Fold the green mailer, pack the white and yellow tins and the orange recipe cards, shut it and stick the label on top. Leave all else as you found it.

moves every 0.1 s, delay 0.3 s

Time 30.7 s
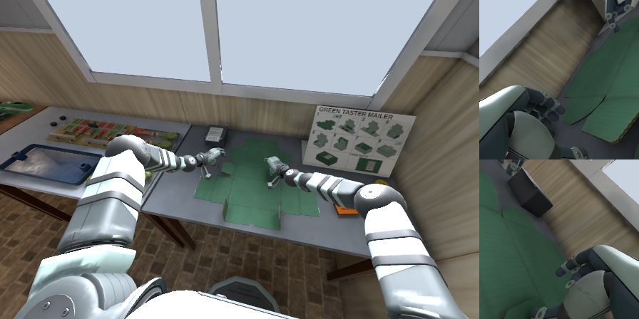C550 R536666380485591539468458585032t512508605i512570605m505537562r492534556e579590291 L476663387526591533443542430048t513491604i518430606m504430605r490430602e434576317

L519516500
L525501497
Rt504499500 L524483496
L523471495
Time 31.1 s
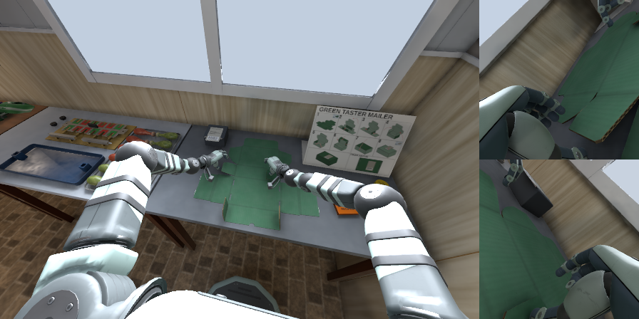C550 R536666380485591539468458585033t512508605i512570605m505537562r492534556e579590291 L479669388526591533443542430048t513491604i518430606m504430605r490430602e436581318

L528470494
Rt504499500 L534476494t501499500e512480500
Rt504499500 L538489493
L537503493
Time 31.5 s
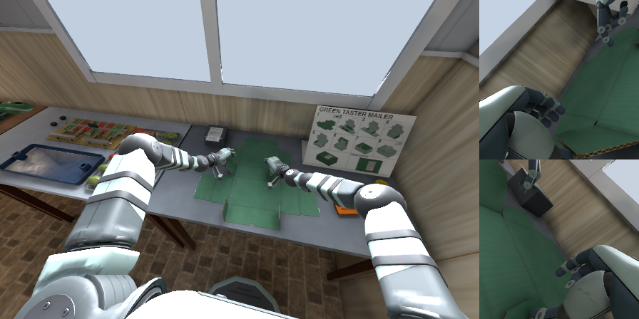C550 R536666380485591539468458585033t512508604i512570605m505537562r492534556e579590291 L489661387526591533443542430049t512492604i518430606m504430605r490430602e441576318

Rt504499500 L533515494t502498500
L525522495
L515522496
L507516498
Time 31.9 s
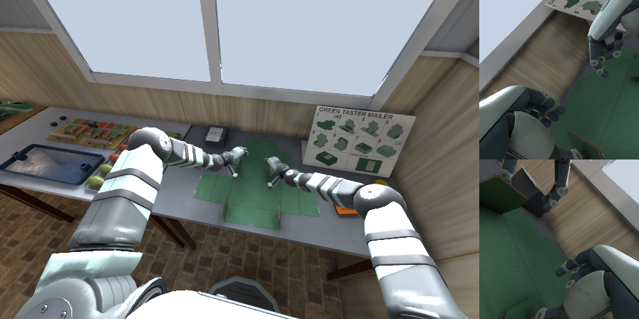C550 R535666380485591539468458585032t513509604i512570605m505537562r492534556e579590291 L507660384526591533443542430049t512492604i518430606m504430605r490430602e450573319

L503509499
R499500498 L499500500
R501489497 L496489499t501500501
R505476497 L491478500
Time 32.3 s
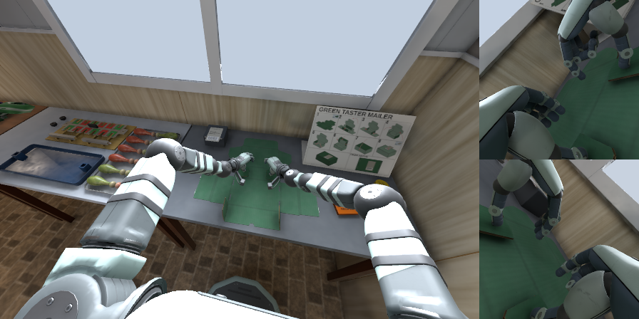C550 R535666380485591539468458585032t513509604i512570605m505537562r492534556e579590291 L511668383526591533443542430048t513490604i518430606m504430605r490430602e454580319

R512466496 L486469501
R518464494t498501500e521475493 L481465500
R520466490t497501500e524476489 L473464496t499500500
R517470484t497501500 L466466490t499501499
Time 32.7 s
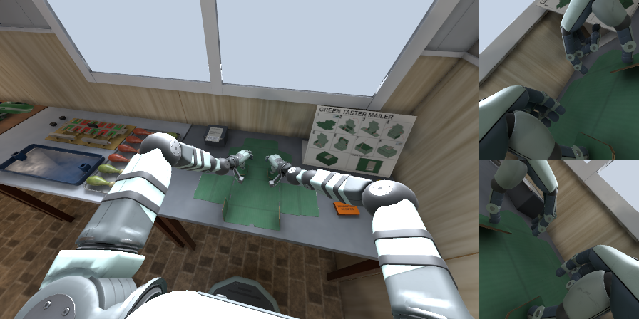C550 R538658378485591539468458585033t516508604i512570605m505537562r492534556e584582290 L508659383526591533443542430048t514491605i518430606m504430605r490430602e451572318

R503478476 L458476483
R488490468 L453490477
R480497466 L452496476e463493490
R476501467 L451499476
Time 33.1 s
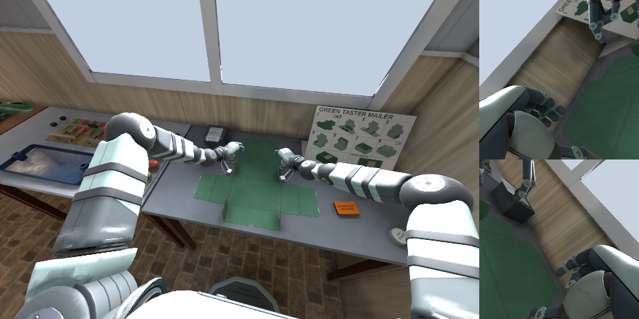C550 R544646373485591540468458585032t513509604i512570605m505537562r492534556e592574286 L496647381526591533443542430048t513491605i518430606m504430605r490430602e443560316

R476503468 L451501475
R477507469e498506502 L453503475
R483518476e496517504 L455511479
R489530484 L457522483
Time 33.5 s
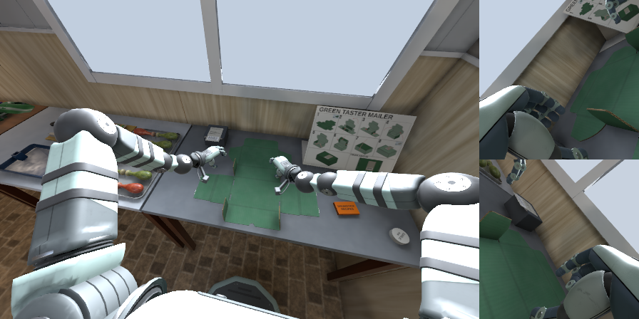C550 R536645359485591539468458585032t513509604i512570605m505537562r492534556e596569283 L475645371526591533443542430049t513492604i518430606m504430605r490430602e427555312

R495538492 L463534489
R499537497 L470538494
R501523499 L483524497
L496507498
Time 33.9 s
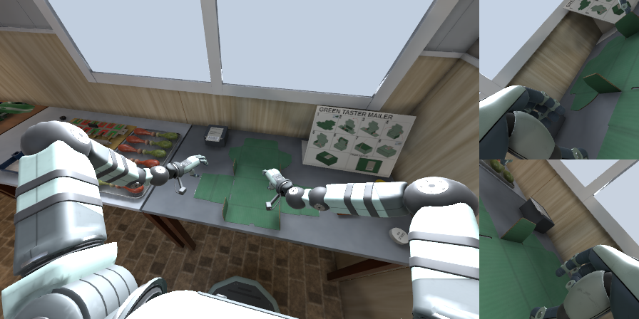C550 R529655351485591539468458585032t513509604i512570605m505537562r492534556e594574286 L456652363527591533443542430049t513492604i518430606m504430605r490430602e413558307

hold
hold
hold
hold
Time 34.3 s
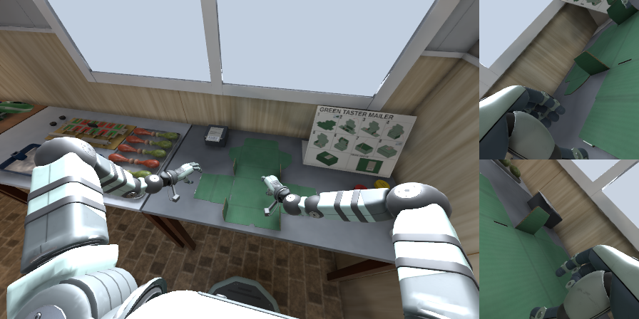C550 R529663350485591539468458585032t513509604i512570605m505537562r492534556e591582287 L450661361527591533443542430049t513492604i518430606m504430605r490430602e410568307

R501506500 L502513499
R502511500 L504524498
R502513500 L504522498
R501511499 L504513498
